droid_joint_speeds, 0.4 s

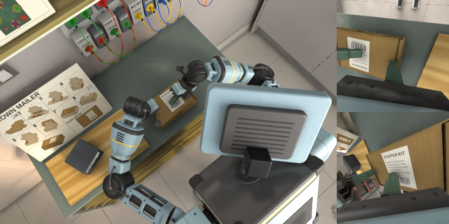R joints 100 26 -58 97 86 -78 -111, 539 -7 85, 5 62 -78, -7 -78 -62, 0. L joints 107 27 -60 92 -95 100 -123, 549 98 83, 0 -26 -97, 7 96 -26, 0. Torso joints 324. Base. Camera 219 204 1165, 26 -15 -95, -61 -79 -4

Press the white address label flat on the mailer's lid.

[0.07, -0.05, 0.00, -0.29, 0.08, -0.01, -0.23, 1.00, 0.00, -0.01, 0.00, 0.00, 0.00, 0.00, 0.01, 1.00, -0.001, 0.000, 0.000, 0.000]
